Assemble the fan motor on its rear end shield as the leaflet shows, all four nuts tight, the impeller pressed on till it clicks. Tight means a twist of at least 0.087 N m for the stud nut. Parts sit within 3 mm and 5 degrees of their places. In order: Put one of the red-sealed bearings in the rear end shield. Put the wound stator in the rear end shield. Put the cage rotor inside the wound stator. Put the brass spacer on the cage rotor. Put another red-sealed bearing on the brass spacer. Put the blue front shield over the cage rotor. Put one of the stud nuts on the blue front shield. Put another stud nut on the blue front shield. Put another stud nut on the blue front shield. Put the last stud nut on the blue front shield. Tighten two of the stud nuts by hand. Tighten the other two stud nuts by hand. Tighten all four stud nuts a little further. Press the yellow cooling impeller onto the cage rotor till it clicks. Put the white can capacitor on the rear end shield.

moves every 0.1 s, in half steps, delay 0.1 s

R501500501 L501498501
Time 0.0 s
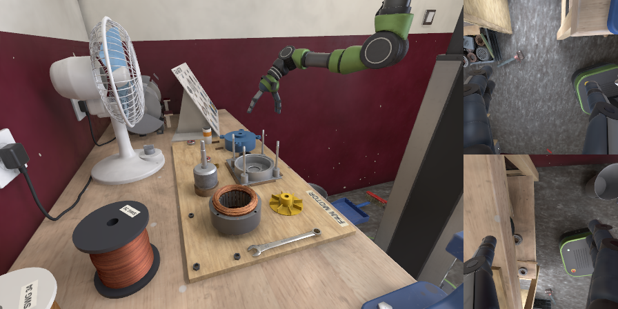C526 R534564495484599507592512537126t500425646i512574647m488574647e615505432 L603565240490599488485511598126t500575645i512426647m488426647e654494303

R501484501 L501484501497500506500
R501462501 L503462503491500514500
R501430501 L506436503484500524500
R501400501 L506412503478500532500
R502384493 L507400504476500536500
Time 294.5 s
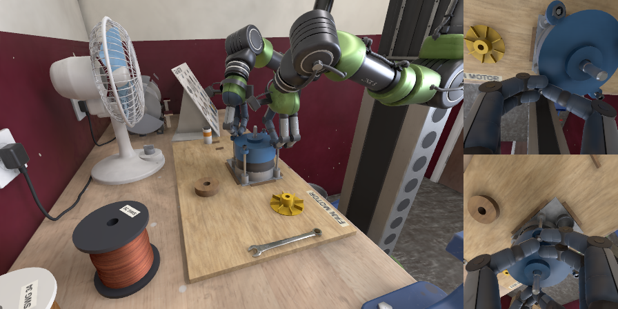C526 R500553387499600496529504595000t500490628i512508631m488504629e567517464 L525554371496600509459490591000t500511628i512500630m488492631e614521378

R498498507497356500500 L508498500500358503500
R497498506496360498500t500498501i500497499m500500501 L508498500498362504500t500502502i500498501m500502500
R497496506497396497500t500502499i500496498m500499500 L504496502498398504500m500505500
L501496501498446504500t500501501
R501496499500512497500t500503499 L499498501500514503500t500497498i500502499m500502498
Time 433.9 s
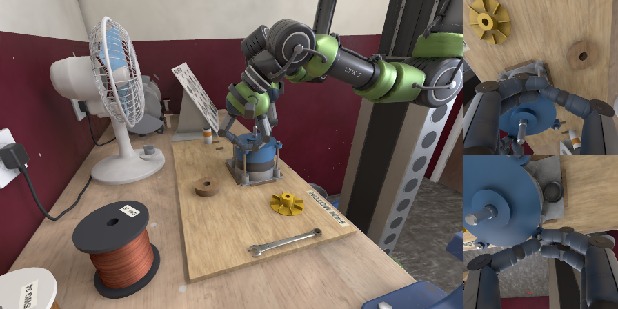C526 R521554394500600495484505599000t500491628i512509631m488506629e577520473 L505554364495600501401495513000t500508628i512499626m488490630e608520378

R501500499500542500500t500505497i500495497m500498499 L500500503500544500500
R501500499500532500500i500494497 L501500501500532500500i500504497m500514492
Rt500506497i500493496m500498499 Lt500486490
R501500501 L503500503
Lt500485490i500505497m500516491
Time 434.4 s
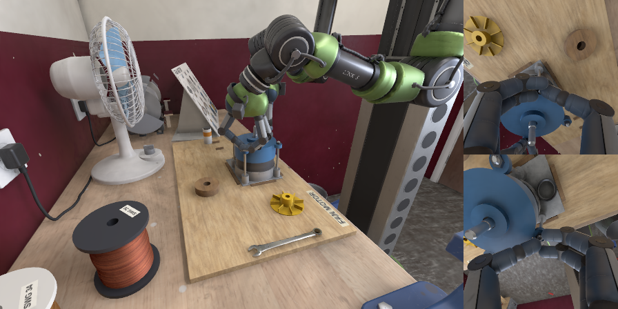C526 R521554393500600495506505600000t500492628i512510631m488504628e579521475 L505554364495600502407495535000t500508628i512500626m488490631e606520377

Rt500507496i500491495m500498499
hold
R501500501500508500500 L503500503500506500500t500484488i500506496m500517489
R501500501500524500500t500508495i500490494m500498498 L503500503500514500500
R501500501500536500500 L503500503500522500500t500483487m500518488
R500500500500544500500t500509494i500489494m500497498 L503500503500524500500
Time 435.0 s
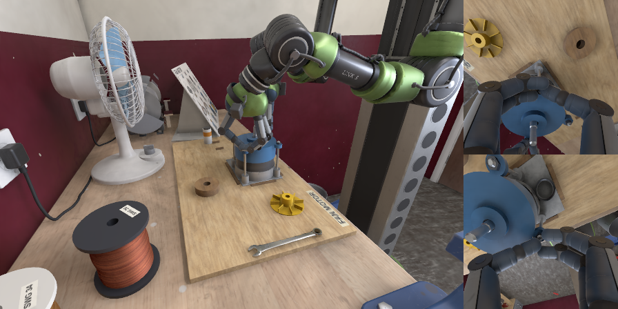C526 R522554393499600495514505599000t500492628i512510631m488502627e580521476 L505554364495600502408495539000t500508628i512501626m488490631e605520377

R500500500499538501500 L503500503500522500500i500507495m500519488
R501500501499524501500t500510494i500488493 Lt500482486
Lm500520487
R501500501500504500500t500511493i500487492m500497498
Lt500481485i500507494m500521486
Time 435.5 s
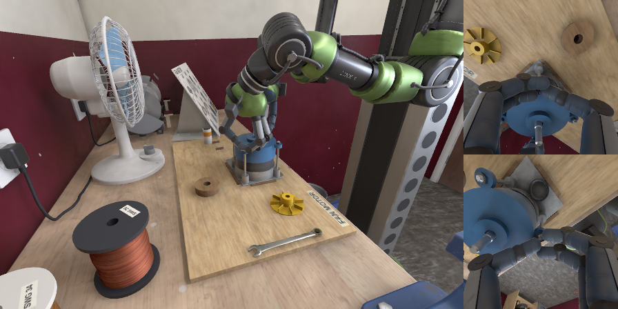C526 R521554393498600495533505594000t500492628i512510631m488501627e582521477 L505554364496600503413495549000t500508628i512502626m488490631e604519376

Rt500512492i500486492
R503500503500502500500 L503500503500502500500t500480484i500508493
R503500503500508500500t500513491i500485491m500496497 L503500503500510500500m500522485
R501500501500516500500 L503500503499518501500
R501500501500522500500 L503500503500524503500t500479483i500509493m500523484
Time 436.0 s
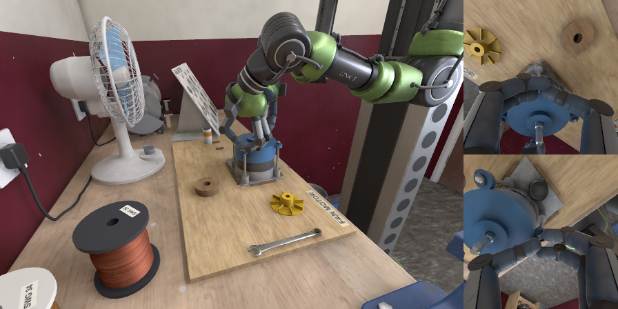C526 R521554393498600495536505593000t500492628i512510631m488501627e582521477 L505554364496600503415495552000t500508628i512502626m488490631e603519376

R501500501500524500500t500514490i500484490m500495497 L503500503501526501500
R501500501500518500500 L503500503500520500500t500478482i500509492m500524483
Rt500515489i500483489
hold
Rt500516488i500482488m500495496 Lt500477480i500510491m500525482
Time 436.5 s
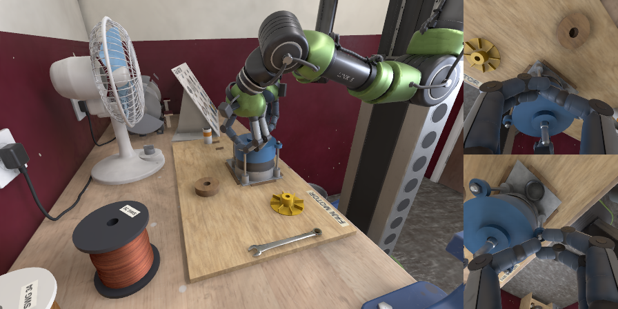C526 R521554392497600496546505588000t500492628i512511631m488500627e582521477 L504554364496600503422495562000t500508628i512502626m488489631e601519375

hold
hold
Rt500517487i500481487m500494495 L504500502500510500500
L503500503500518500500t500476479i500511491m500526481
L503500503500524500500
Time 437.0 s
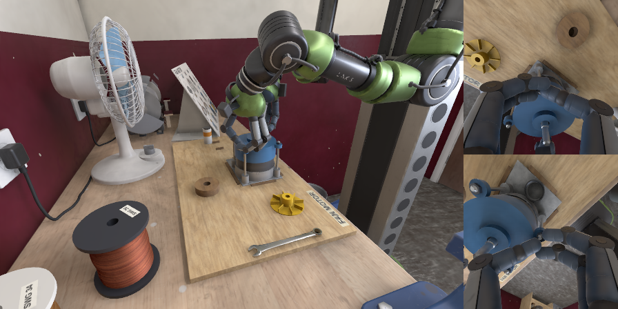C526 R521554392497600496547505588000t500492628i512511631m488499626e582521477 L504554364496600503424495564000t500508628i512503626m488489631e601519375

Rt500518486i500480486m500493495 L503500503501526501500
hold
L506500503500510500500i500511490m500527480
Rt500519485i500478485m500493494 L506500503500504500500
hold
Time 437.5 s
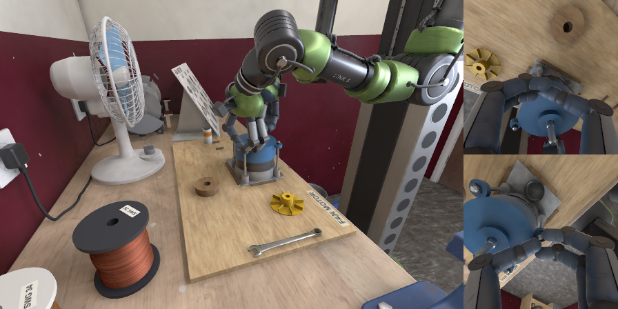C526 R521554392497600496547505588000t500492628i512511631m488499626e582521477 L504554364496600504433495574000t500508628i512503626m488489631e599518374

hold
Rt500520484i500477484m500492493 L501498501500500500500
hold
Rt500521483i500477483m500491493
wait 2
Rt500522481i500476482m500491492
Ri500475482m500490492 Lm500527479
hold
Lt500477481i500510491m500526481
Rt500512492i500487493m500495496 Lt500488492i500505496m500514492
Rt500499500i500499500m500501500 Lt500501500i500501500m500501500
Rt500498500i500501500m500502500 Lt500502500i500498500m500499500
Rt500497500i500503500m500503500 Lt500503500i500497500m500497500
Rt500497500i500505500m500503499 Lt500504500i500497499m500495500
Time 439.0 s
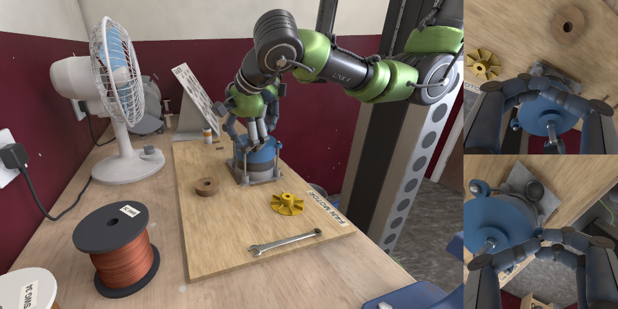C526 R521554393497600496547505588000t500491628i512510631m488499627e582521477 L504554364496600504433495574000t500509628i512502627m488490631e599518374

Ri500503500m500509501 Lt500502500i500494500m500497500
Lt500502501i500490502m500500499
Rt500499501i500499500m500507502 Li500491503m500502499
Rt500496501i500501500m500508503 L504498502t500504501i500490503m500499499
R503496503497502500500 L508498503i500493502m500498500
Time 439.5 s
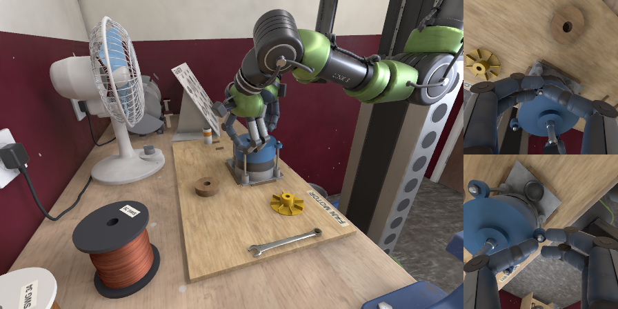C526 R521554393497600496547505588005t500488628i512514631m488508628e582521477 L504554364496600504433495574005t500512628i512493628m488487631e599518374

Rm500506502 L508498503500502500500
R503496503i500501499 Li500497501
hold
hold
R501498501500496500500i500499500m500500501 L501498501500494500500i500501500m500501500
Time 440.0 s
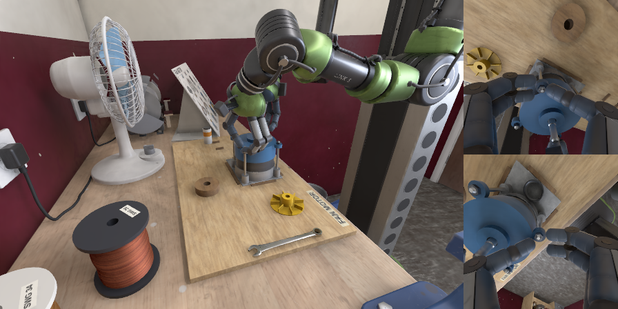C526 R521553393497600495548506588013t500484629i512515631m488514630e583521477 L505554365496600504433495574013t500516629i512486630m488485631e599518374

R501498501503468500500t500502499i500498499m500499499 L500496500500468500500t500498499m500502499
R501496504503436500500t500507497i500495498m500495498 L500496500500436500500t500494497i500504498m500505498
R500498506501414499500t500503499i500498499m500498499 L503496500500414500500t500498499i500502499m500502499
R500498506500412500500t500507496i500495498m500494498 L506498500500410500500t500501501i500500501m500500501
R500498503497436500500t500497502i500502501m500502501 L504496502499436501500
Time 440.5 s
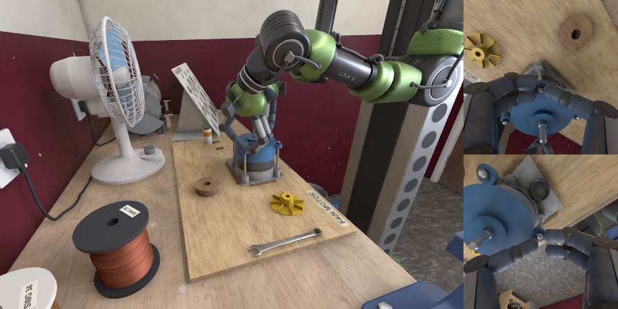C526 R522553393499600496520504598006t500489627i512512629m488512629e581521476 L505553364496600503414495551007t500512627i512488629m488488629e603519376

L503498500499466501500
R501498501499488499500t500495503i500503502m500503502 L501498501i500499500
hold
hold
hold
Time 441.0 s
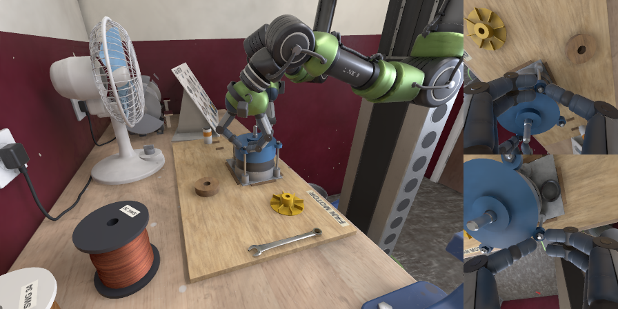C526 R521553394501600495492505600010t500486629i512513630m488513630e578521474 L505553364495600501403495525010t500514629i512487631m488487631e607520377

R501502501t500502499i500498499m500498499 L501502501t500498499i500502499m500502499
R501504501t500509495i500493497m500493497 L501504501t500492495i500507496m500507496
Rt500505500i500495500m500495500 Lt500496500i500505500m500505500
Ri500496501m500496501 Lt500497502m500504501
Rt500497503i500502502m500497502 Lt500499503i500502502m500498501
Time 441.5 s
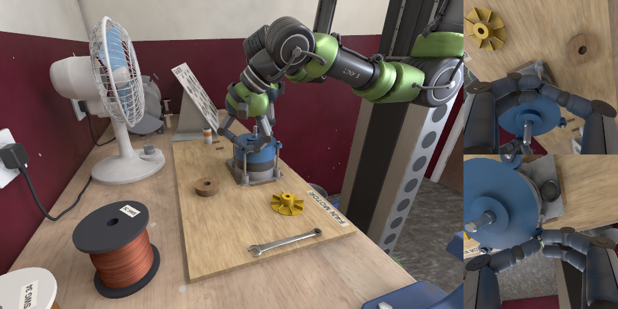C526 R521554394501600495492505600001t500491628i512510630m488509630e578521474 L505554364495600501403495525001t500509627i512491629m488490630e607520377

Ri500502500m500496500 L501500501t500497502i500504501
R501502501t500506497i500494497m500495497 Lt500497500i500502500m500501499
Rt500506496i500494497m500497497 Lt500489492i500508495m500511495
Rt500504498i500496499m500500499 Lt500481483i500515489m500520489
Lt500476475i500519485m500525483
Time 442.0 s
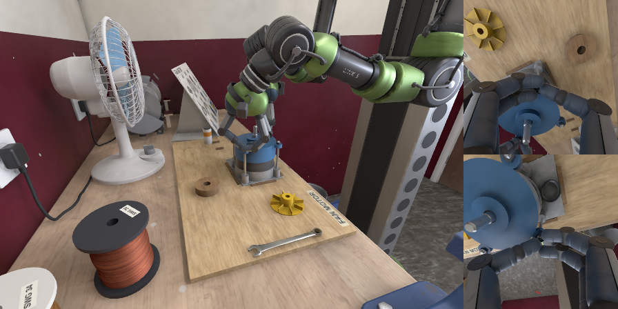C526 R521554394501600495492505600000t500491628i512510630m488504628e578520474 L505554364495600501403495525000t500507629i512496628m488489631e607520377

Rt500503499 Li500515489
Rt500504498i500495498 Lt500476476m500526483
Rm500499500
R501500501501502501500t500505497m500499499 L504500502500502500500
R503500500500516500500i500494497m500498499 L504500502500516500500
R503500500500530500500t500506497 L503500500500530500500
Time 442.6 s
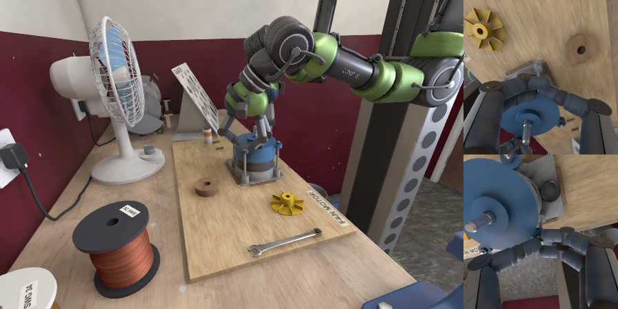C526 R521554394500600495493505600000t500491628i512509631m488504629e578521474 L505554364495600501404495526000t500507628i512502626m488489630e606520377

R501500499500540500500i500493496m500498499 L501500501500542500500
R501500499500542500500t500507496 L501500501500544500500
R501500499499530501500i500492496m500498499 L503500503500532500500
R501500501499516501500t500508495i500491495 L504500502
Ri500490495m500498499
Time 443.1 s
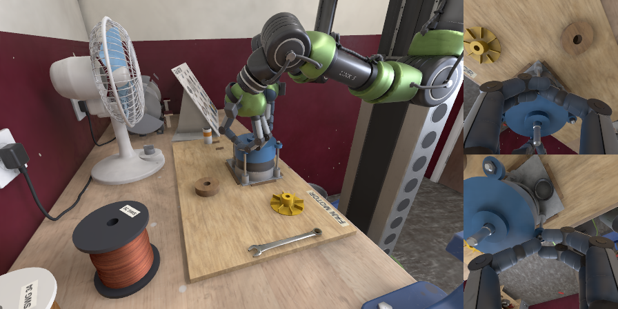C526 R521554393499600495518505598000t500492628i512510631m488503628e580521476 L504554364496600502413495549000t500506628i512502626m488488631e603519376

R501500501500502500500m500498499
Lt500476477m500527481
Rt500509494i500489494m500497498
R501500501500506500500 L504500502500506500500
R501500501500514500500t500510493i500488493m500497498 L504500502500514500500
R501500501500520500500 L504500502500522500500
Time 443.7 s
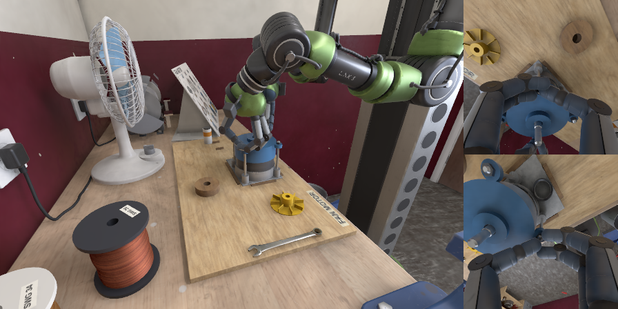C526 R521554393499600495521505598000t500492628i512510631m488501627e581521476 L504554364496600503414495551000t500506628i512502626m488488631e603519376

R503500500500524500500 L504500502500526500500
R501500501500522500500t500512492i500487492m500497498 L504500502500522500500
L504500502500514500500t500477478
Ri500486492m500496498
hold
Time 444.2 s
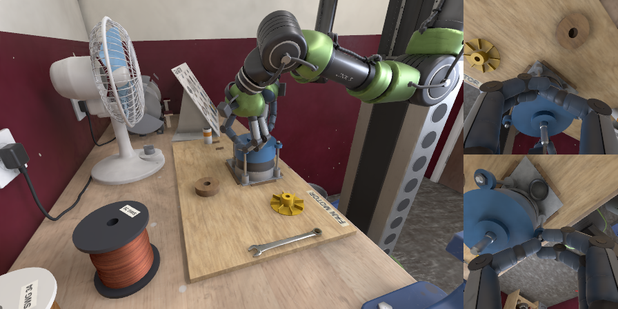C526 R521554393499600495534505594000t500492628i512510631m488501627e581521476 L504554364496600503422495563000t500506628i512502626m488488631e601519375

Rt500513491i500485491m500496497
Lt500477479m500528480
R503500503500502500500t500514490i500484490m500495496
R503500503500508500500
R501500501500516500500
R501500501500522500500t500515489i500483489m500495496
R501500501500524500500
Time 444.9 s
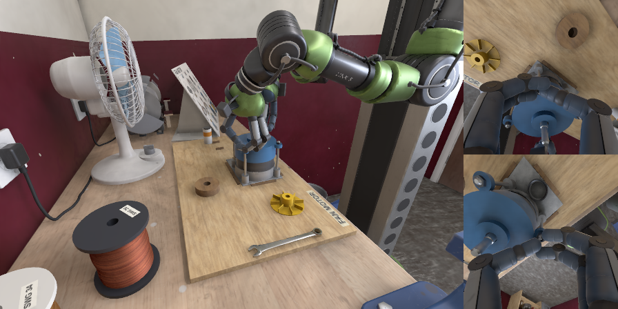C526 R521554393498600496538505592000t500492628i512510631m488500627e582521476 L504554364496600503423495563000t500507628i512503626m488489631e601519375

Rt500516488i500482488m500494495
hold
Lm500528478
Rt500517487i500480487m500493495
hold
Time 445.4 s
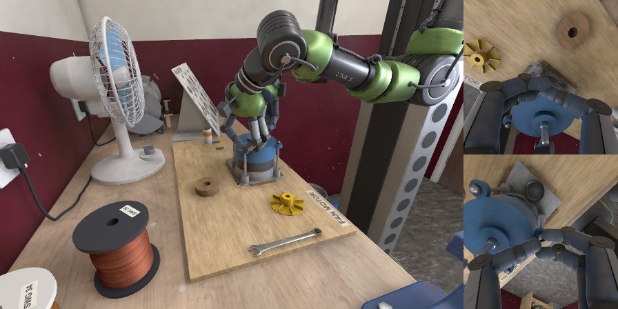C526 R521554392498600496547505588000t500492628i512511631m488500626e582521476 L504554364496600503423495563000t500507628i512503626m488489631e601519375

hold
Rt500518486i500479486m500493494 L501498501
hold
Rt500519485i500479485m500492494
hold
Rt500513491i500486491m500495496 Lt500485489i500507494m500519488
Rt500502499i500497499m500499500 Lt500497498i500501499m500504498
Rt500499500i500501500m500502500 Lt500501500i500499500m500499500
Rt500497500i500503500m500503500 Lt500503500i500497500m500497500
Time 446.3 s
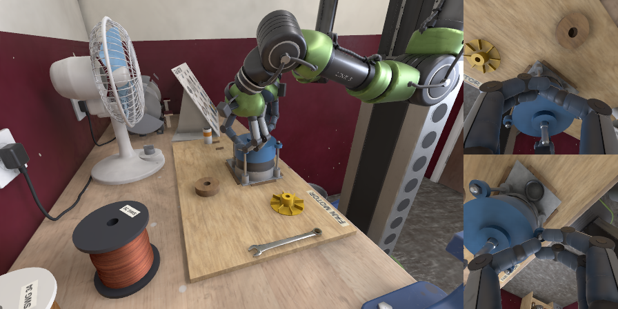C526 R521554393498600496547505588000t500492628i512510631m488499627e582521476 L504554364497600503423495563000t500507628i512502627m488489632e601519375

Rt500496500i500504500m500504499 Lt500504500i500497499m500496500
Ri500502500m500508501 Li500496500m500496500
Rt500498501m500508502 Lt500503501i500491502m500500499
Ri500499500 Lt500503501i500491503m500502499
R503498500499502501500t500496501i500502500m500507502 L504498502t500505501i500489503m500500499
